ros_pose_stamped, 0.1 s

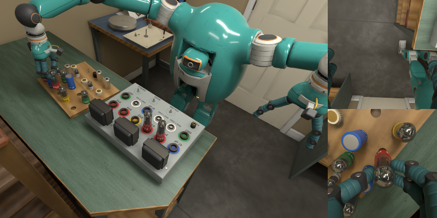R 569 -425 127, 0 1 -100, 84 54 1, 20, tips 0 -18 145, 12 19 146, -12 18 146. L 342 401 273, 0 0 -100, 0 -100 0, 126, tips 0 75 145, 12 -74 147, -12 -74 147. Base. Camera 824 298 650, -59 -35 -73, -61 79 11
right_pose: {position: {x: 0.5689, y: -0.4255, z: 0.1273}, orientation: {x: 0.480, y: 0.877, z: 0.003, w: 0.001}}
right_gripper: {position: 0.0196}
right_thumb: {thumb_x: 0.0000, thumb_y: -0.0182, thumb_z: 0.1451}
right_index: {index_x: 0.0115, index_y: 0.0190, index_z: 0.1464}
right_middle: {middle_x: -0.0115, middle_y: 0.0181, middle_z: 0.1463}
left_pose: {position: {x: 0.3424, y: 0.4006, z: 0.2731}, orientation: {x: 1.000, y: 0.001, z: -0.001, w: 0.000}}
left_gripper: {position: 0.1261}
left_thumb: {thumb_x: 0.0000, thumb_y: 0.0751, thumb_z: 0.1454}
left_index: {index_x: 0.0115, index_y: -0.0740, index_z: 0.1466}
left_middle: {middle_x: -0.0115, middle_y: -0.0740, middle_z: 0.1466}
base: {forward: 0.0000, left: 0.0000, turn_left: 0.000}

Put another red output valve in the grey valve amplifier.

right_pose: {position: {x: 0.5646, y: -0.4119, z: 0.1733}, orientation: {x: 0.461, y: 0.887, z: 0.003, w: 0.001}}
right_gripper: {position: 0.0046}
right_thumb: {thumb_x: 0.0000, thumb_y: 0.0018, thumb_z: 0.1361}
right_index: {index_x: 0.0115, index_y: 0.0010, index_z: 0.1394}
right_middle: {middle_x: -0.0115, middle_y: 0.0031, middle_z: 0.1403}
left_pose: {position: {x: 0.3423, y: 0.4009, z: 0.2728}, orientation: {x: 1.000, y: 0.001, z: -0.001, w: 0.000}}
base: {forward: -0.0002, left: 0.0000, turn_left: 0.000}
